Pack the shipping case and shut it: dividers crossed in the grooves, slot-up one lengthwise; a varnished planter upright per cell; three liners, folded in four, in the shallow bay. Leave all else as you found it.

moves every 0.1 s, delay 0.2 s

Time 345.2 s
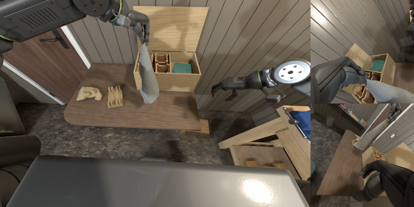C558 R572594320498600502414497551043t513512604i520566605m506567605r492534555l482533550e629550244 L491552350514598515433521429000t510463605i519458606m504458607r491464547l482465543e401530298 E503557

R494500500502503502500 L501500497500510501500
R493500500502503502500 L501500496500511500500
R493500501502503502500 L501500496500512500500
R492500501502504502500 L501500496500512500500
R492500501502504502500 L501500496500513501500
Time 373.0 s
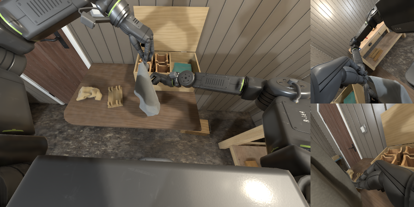C558 R489600343418546466460496591000t513533606i518541605m507541607r491536547l482535543e596565298 L492556329509600498404510526000t510463605i519459605m504457607r491464547l482465543e405536303 E503557

R503495506510493493500e495492505 L502503493501500501500
R503494506511492492500e494491505 L502503492e499497498
R503494507512491491500e493492506 L502503492501500501500
R503492508512491490500 L502504491
R503492508513491490500 L502504490501501501500
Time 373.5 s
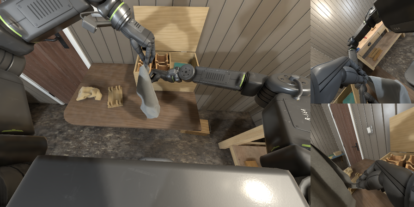C558 R490599346428560465449488585000t513534606i518541605m507542607r492536547l482535543e594562299 L493557327508600499404508526000t510463605i519459605m504457607r491464547l482465543e405535302 E503557

R503492509513491490500 L502505490
R503492509513490490500 L503505490
R504491509513490490500 L503506490
R504490508513490490500 L503506490501501501500
R503489508513491490500 L502507490
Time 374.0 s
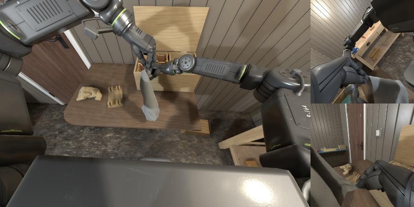C558 R492596350440574468437482576000t513534606i518541605m507542607r492536547l482535543e591558302 L493559324508600500404507527000t510463605i519459605m504457607r491464547l482465543e404536302 E503557

R503489508513491491500 L502507490501501501500
R503489507513491491500 L502507491
R504489507513491491500 L502507491501500501500
R504488506513491490500 L502508491
R504487506513491490500 L502508491501501501500
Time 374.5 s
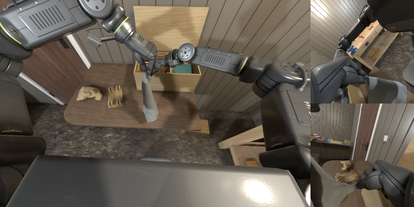C558 R493593354455586476425478563000t513534606i518541605m507541607r492536547l482535543e589554304 L494563320506600501404506528000t510463605i519459605m504457607r491464547l482465543e403536302 E503557

R504488505513490490500 L503508492
R503487505513490490500 L503508492501501501500
R503488504513490490500 L503509493
R503487504513491490500e492484503 L502509493501500501500
R504487503513491490500e494484502 L502509493e500501500
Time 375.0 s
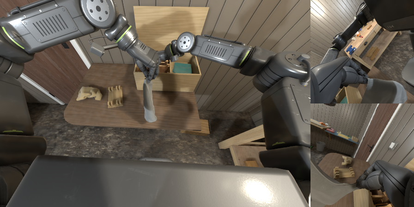C558 R495588357470595488414479548000t513535606i518541605m506541607r492536547l482535543e586549305 L495566317505600502404504529000t510463605i519459605m504457607r491464547l482465543e403537302 E503557

R504487502513491491500e494485502 L502509493501500501500
R504487502513491491500 L502508494
R504488501513491491500 L502508494501501501500
R504488501513490490500 L503508495
R503489500512490490500 L503508496501501501500
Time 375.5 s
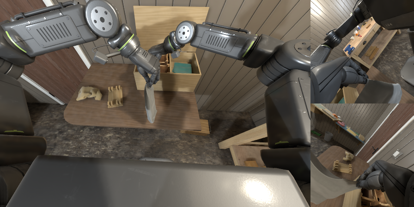C558 R497583359484599503407484532000t513535606i518541605m506540606r492536547l482535543e584542305 L496570315504600503404503529000t510463605i519459605m504457607r491464547l482465543e403538302 E503557

R503489500512491490500 L503508496
R503490499512492491500 L502507496
R503491499511492492500 L502507496501500501500
R503492498510493493500 L502506496
R503493499508494494500 L502505496
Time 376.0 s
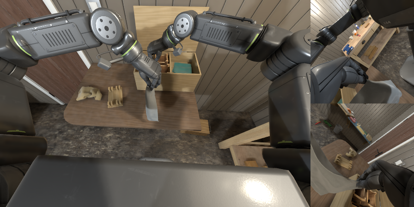C558 R499579360496598519402493518000t513535606i518541605m506540606r492536547l482535543e583538305 L497573314503600504405501530000t510463605i519459605m504457607r491464547l482465543e403539302 E503557

R502495499507495495500 L502505496501501501500
R502496499506496496500 L502504496
R501497499504497497500 L502504496
R501498499503498498500
L501502497
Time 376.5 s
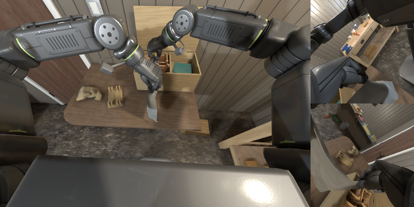C558 R500577360501596529401498510000t513535606i518541605m506540606r492536547l482535543e583535305 L497576313502600505405500531000t510463605i519459605m504457607r491464547l482465543e404539303 E503557

R501498499501499499500 L501502497
R501498499501499499500
R501498499501499499500 L501501497
hold
hold
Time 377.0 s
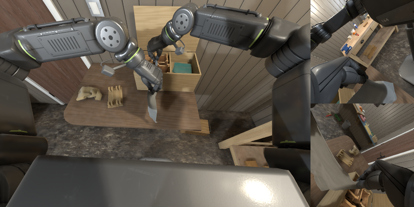C558 R500576361502595530400500509000t513535606i518541605m506540606r492536547l482535543e583535305 L498576312502600505405500531000t510463605i519459605m504457607r491464547l482465543e404539303 E503557

hold
hold
R500501499 L499501499
R500502499500501500500 L498503500501500500500
R501504500500502500500 L497505501
R502505501501503500500 L496507502
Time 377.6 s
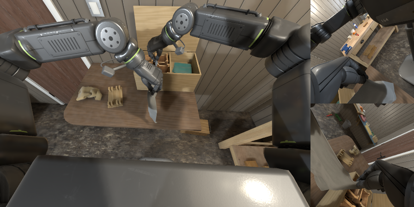C558 R500577361503595530400500509000t513535606i518541605m506540606r492536547l482535543e583535305 L497577313502600506405500531000t510463605i519459605m504457607r491464547l482465543e404540303 E503557

R503507502501504500500 L494509504501501500500
R503509503501505500500e500500500 L492512505
R503512503500506500500e498499501 L490514506502501500500
R504514504500506500500 L489516507
R504516505500508500500 L488518507502500499500
